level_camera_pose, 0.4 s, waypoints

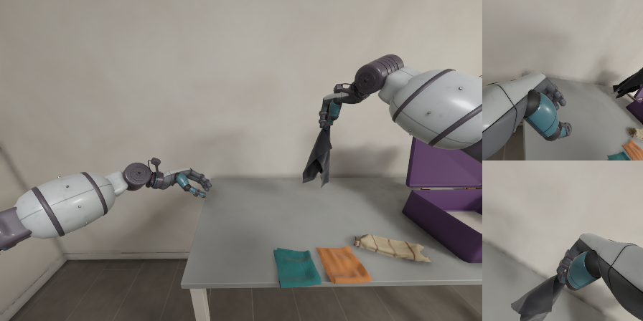R 346 158 709, -2 96 29, -6 -29 96, 0, tips 21 54 151, 30 66 154, 6 64 153. L -152 402 607, 83 55 -13, -12 -4 -99, 44, tips 21 -26 153, 30 -90 155, 6 -90 155. Base. Head 0 24. Camera 1392, 0 41 91, 100 0 0
R586540427498596529494471596000t500500500i500500500m500500500 L462601402583555487488496401044t500500500i500500500m500500500 B500500500 E500500

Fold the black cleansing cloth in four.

R569534420496597523487476596000t504519492i499486494m500494497 L469599403594532489488498401044t499500501
